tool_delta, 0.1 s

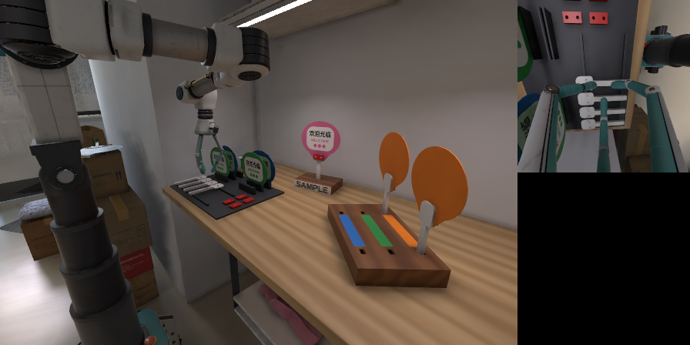R -222 282 924, -7 100 -5, -98 -8 -16, 33, tips 0 -23 199, 20 12 199, -20 12 200. Base. Camera 1209, -1 31 95, 100 4 0

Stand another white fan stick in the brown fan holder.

R497502500500500500501t500500500i500500500m500500500 B500502500
